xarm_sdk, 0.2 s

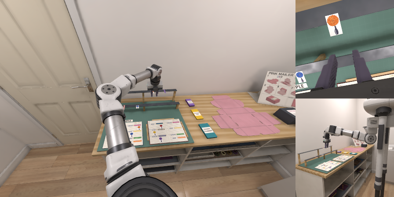R 891 -102 1002, 17 -2 -99, 2 -100 2, 29. Base. Camera 255 -6 1477, 78 -5 -63, -7 -100 0
arm.set_servo_cartesian([891.3, -102.1, 1002.0, 178.9, -9.8, 1.1])
arm.set_gripper_position(221)
base.move(0.0, 0.0, 0.0)

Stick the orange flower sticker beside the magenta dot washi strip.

arm.set_servo_cartesian([933.5, -98.1, 1009.9, 179.3, -11.0, 1.5])
base.move(0.0, 0.1, 0.0)
